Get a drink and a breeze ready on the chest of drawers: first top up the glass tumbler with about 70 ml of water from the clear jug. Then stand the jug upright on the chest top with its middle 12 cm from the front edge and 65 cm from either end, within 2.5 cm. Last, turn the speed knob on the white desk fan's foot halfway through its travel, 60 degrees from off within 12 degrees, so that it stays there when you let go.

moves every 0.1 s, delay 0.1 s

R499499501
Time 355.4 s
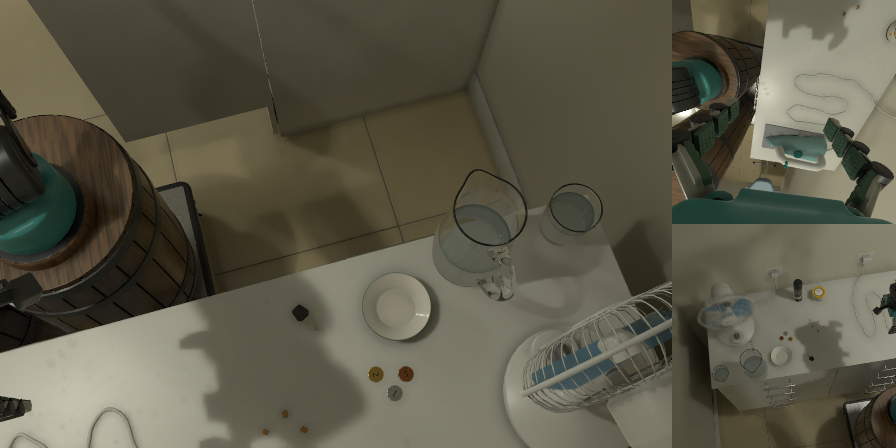C571 R410699280500600500527500404116

R505500503500500499500
R513502506501500497500
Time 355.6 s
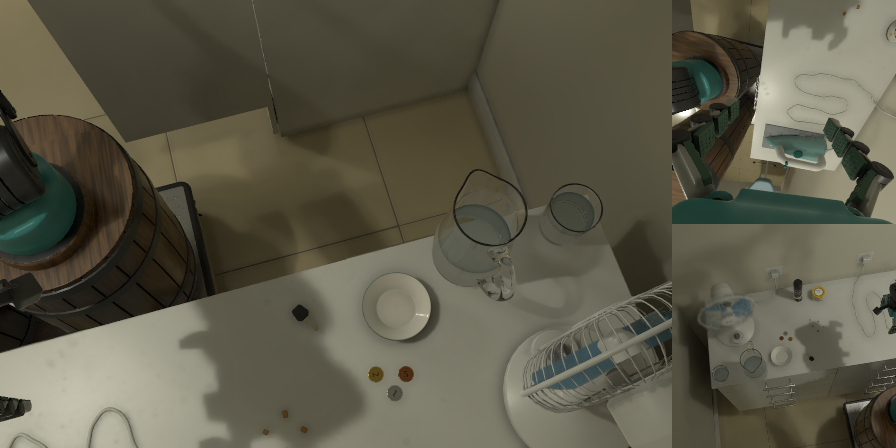C571 R410699280500600500527500404116

R524506509502500494500
R534509513502500492500
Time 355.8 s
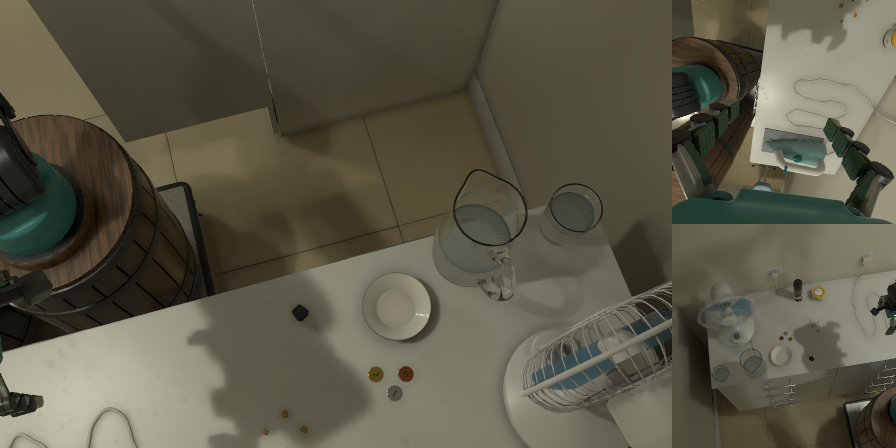C571 R416701282504600501527500404116

R541510516502500490500
R544510517503500489500
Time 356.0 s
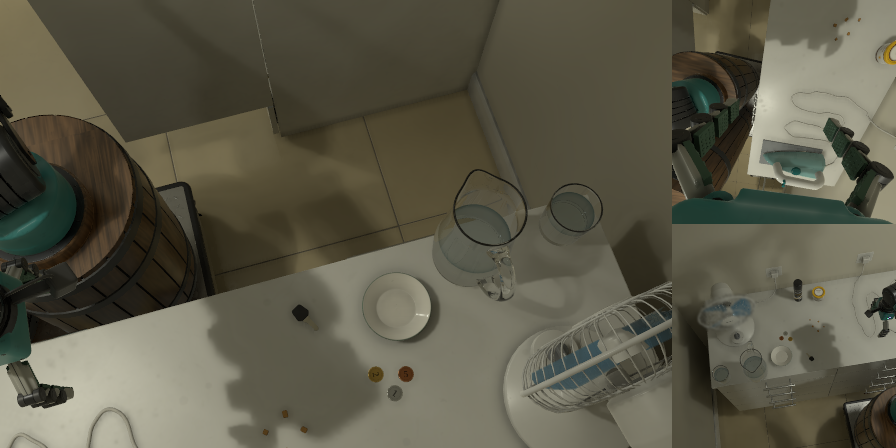C571 R423702285509600502527500404116

R546511518503500489500
R547511518503500488500
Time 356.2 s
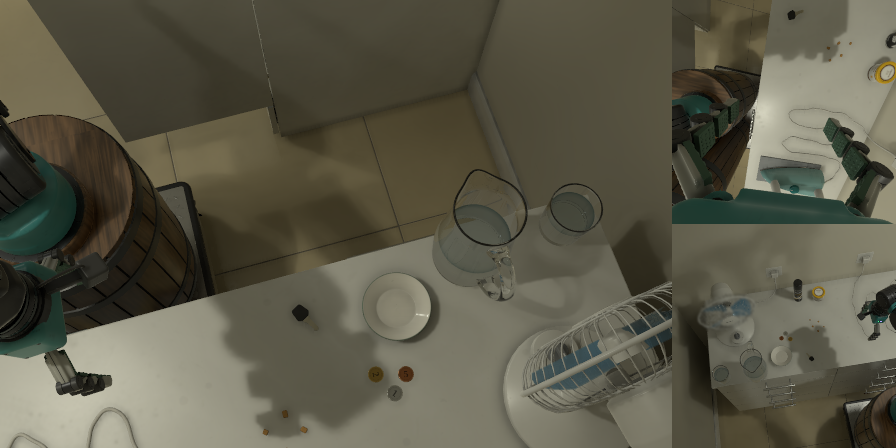C571 R433705288516599504526500404116

R546511518503500488500
R546511518503500488500
